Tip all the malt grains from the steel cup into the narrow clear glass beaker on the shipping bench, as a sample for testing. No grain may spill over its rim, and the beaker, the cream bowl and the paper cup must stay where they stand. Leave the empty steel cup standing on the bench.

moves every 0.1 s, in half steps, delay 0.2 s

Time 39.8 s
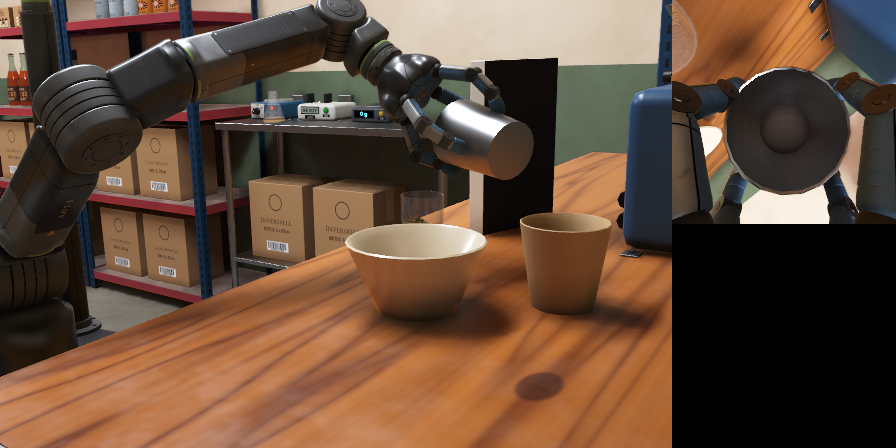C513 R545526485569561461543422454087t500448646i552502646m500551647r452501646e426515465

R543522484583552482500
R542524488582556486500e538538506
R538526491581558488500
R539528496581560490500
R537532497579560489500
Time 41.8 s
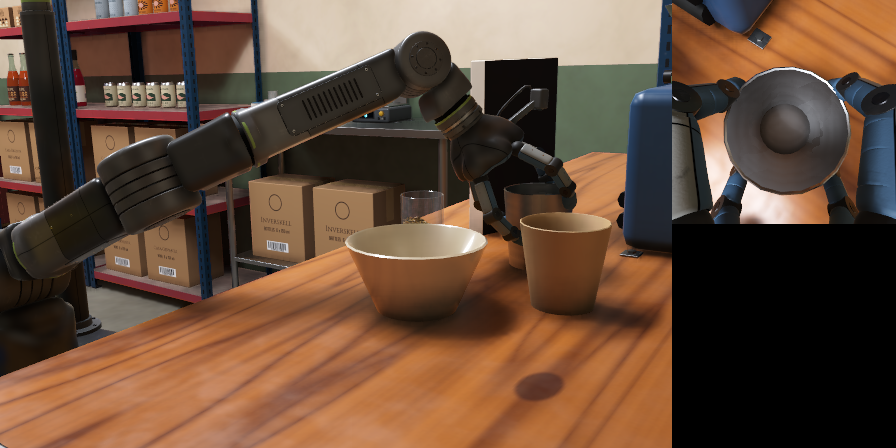C513 R565551482563577496441544432087t500448646i552502646m500551647r452501646e442535465

Rt500511499i482499498m500481497r518500497
R500500500t500501500i499500500m500500501r501500500
R500498500t500499500i501500500m500501500r499500500
Rt500499500i501500500m500501500r499500500
R500496500t500499500i501500500m500501499r498500500
Rt500498500i502500500m500502500r498500500
R500496500t500492500i508499500m500508499r488499500
R500494500t500485500i515498500m500513500r484499500
R500488500t500484501i516498500m500516500r481499500
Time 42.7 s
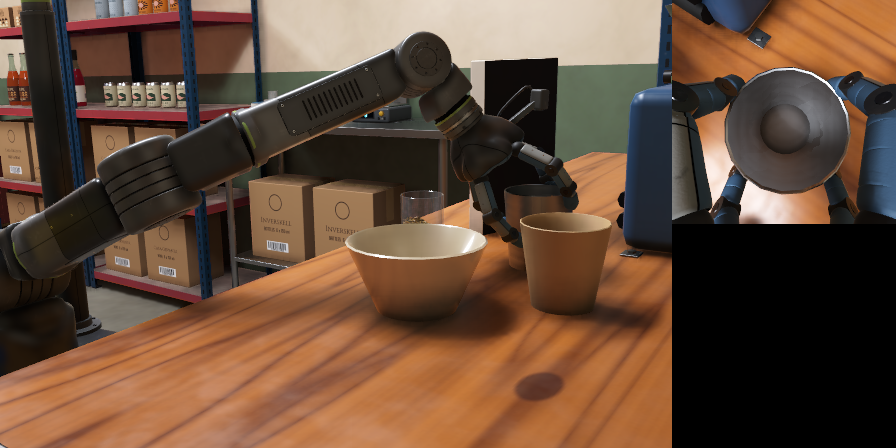C513 R565551482563578496441544432094t500444646i555502646m500554647r449501647e442535465

R500480500t500490501
R500462500i505499500
R497442501
R491416501501500498500
R480400502500500494500
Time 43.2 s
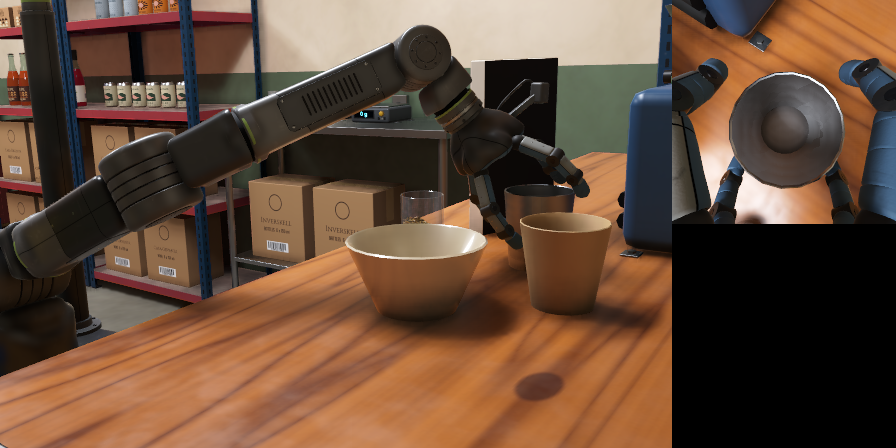C513 R565548482563578496441544432127t500428647i571500646m500571647r429500647e442534467

R461394503500500492500
R444398505499500491500e464460482
R434414504
R435432507499500496500
R446454504
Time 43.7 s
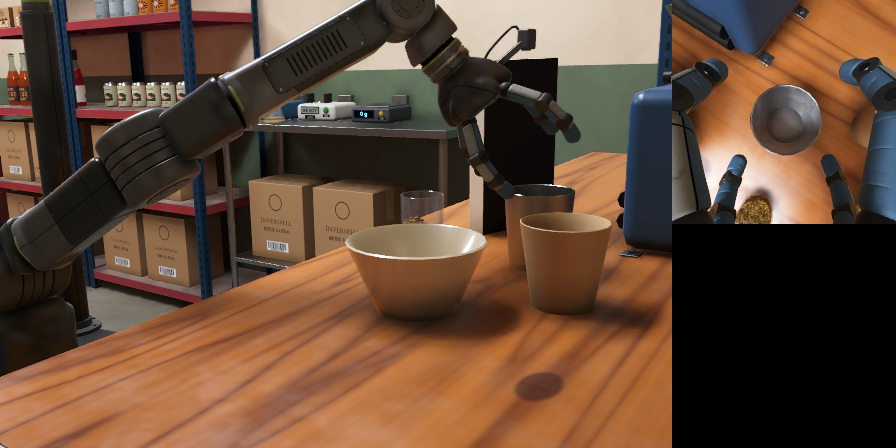C513 R560530482566575496443546432127t500428647i572500647m500571647r429500647e440527470

R461470504
hold
R489494501500500500500
hold
hold
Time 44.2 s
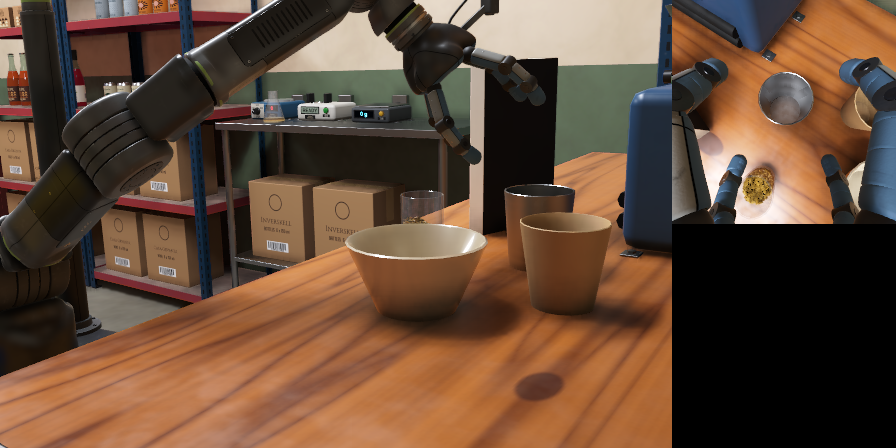C513 R550521483567574495444547432127t500428647i572500647m500571647r429500647e433522465

hold
hold
hold
hold
hold
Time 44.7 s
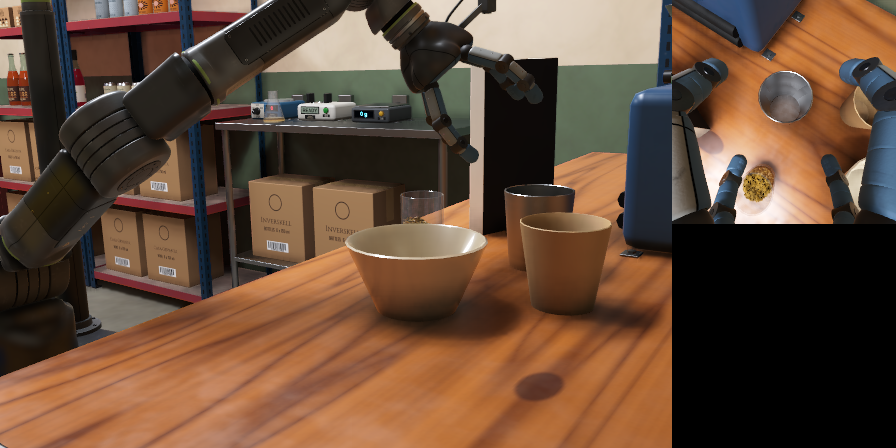C513 R550520483567574495444547432127t500428647i572500647m500571647r429500647e433522465

hold
hold
hold
hold
hold
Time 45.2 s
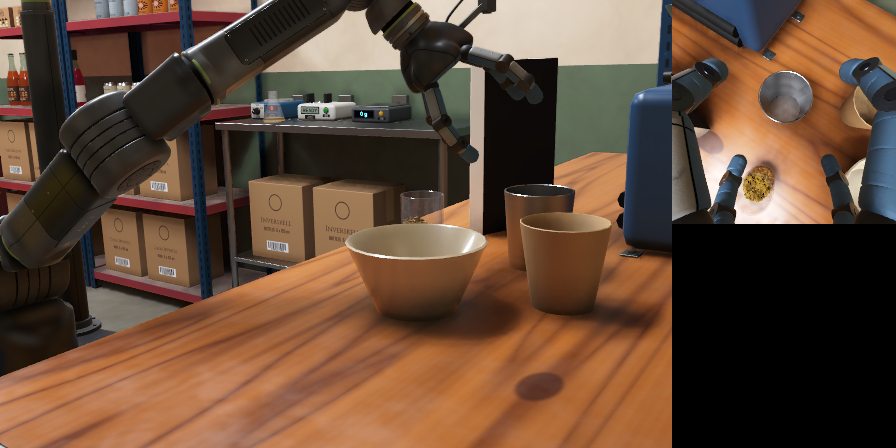C513 R550520483567574495444547432127t500428647i572500647m500571647r429500647e433522465

done
